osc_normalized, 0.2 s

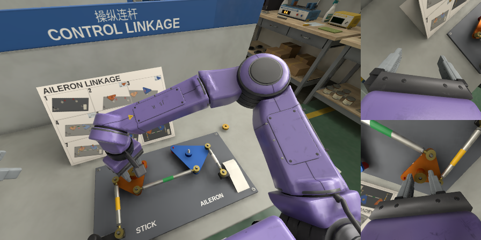R 389 43 71, 0 0 -100, -59 81 0, 39. L 492 367 149, 32 -42 -85, -79 -61 0, 94. Base. Head -20 46. Camera 126 -28 541, 65 -24 -72, -34 -94 0

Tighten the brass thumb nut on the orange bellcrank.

[0.000, 0.000, 0.000, 0.000, 0.000, 0.000, 1.00, 0.000, 0.000, 0.000, 0.000, 0.000, 0.000, -1.00, 0.000, 0.000, 0.000, 0.000, 0.000]
